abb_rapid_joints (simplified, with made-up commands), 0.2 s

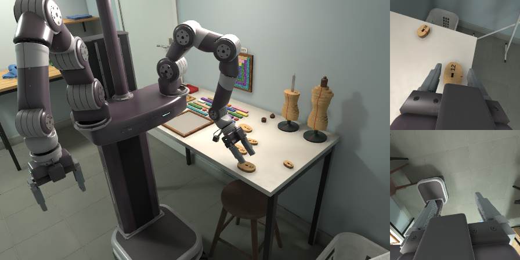R joints 41 16 13 119 0 32 -41, 307 -401 1005, 0 0 -100, 0 -100 0, 94. L joints 25 32 62 102 -16 -58 -7, 388 288 820, 67 7 -74, 10 -100 0, 64. Torso joints 744. Base. Camera 1003 -499 1514, -67 56 -49, 67 74 -6
T_ROB_R: MoveAbsJ [40.7,16.2,13.4,118.5,0.0,32.0,-40.7], v10, fine, tool0;
T_ROB_R: g_MoveTo 94.0;
T_ROB_L: MoveAbsJ [25.4,31.9,62.5,102.0,-15.5,-57.9,-6.7], v10, fine, tool0;
T_ROB_L: g_MoveTo 63.9;
Set_torso [743.6];
Set_base [0.0,0.0,0.0];

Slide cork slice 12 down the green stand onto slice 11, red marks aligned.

T_ROB_L: MoveAbsJ [25.7,36.3,63.0,97.8,-16.0,-58.5,-7.2], v100, fine, tool0;
Set_base [0.1,0.0,0.0];
